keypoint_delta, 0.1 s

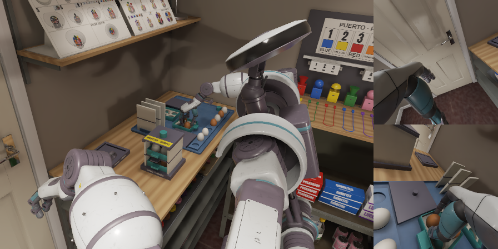R 51 877 1502, -1 100 1, -98 -1 -18, 25, tips 22 27 153, 22 88 155, 9 56 79. L -304 627 534, -1 100 0, 96 1 -29, 119, tips 22 14 152, 30 -130 154, 6 -130 154. Base. Camera 931, 3 51 86, 100 -5 0

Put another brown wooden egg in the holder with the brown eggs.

R504472501505500499496500501t500497500i499503500m500500503 L500500500 B500500500
